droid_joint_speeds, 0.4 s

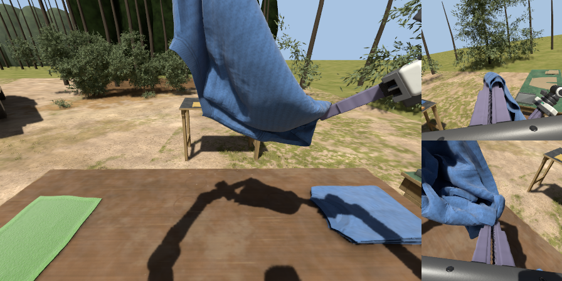R joints 118 65 -88 88 117 -68 -18, 576 -276 1272, 57 54 -62, 70 -72 1, 4. L joints 133 21 -65 38 126 -65 -20, 549 57 1669, 50 -86 -4, -87 -50 0, 3. Torso joints 399. Base. Head 0 26. Camera 162 0 1400, 90 0 -43, 0 -100 0

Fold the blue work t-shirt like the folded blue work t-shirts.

[-0.05, 0.00, 0.00, -0.02, 0.04, -0.04, -0.09, 1.00, 0.13, -0.21, 0.00, -0.40, 0.01, -0.12, -0.11, 1.00, 0.001, 0.000, 0.000, 0.000, 0.00, 0.00]
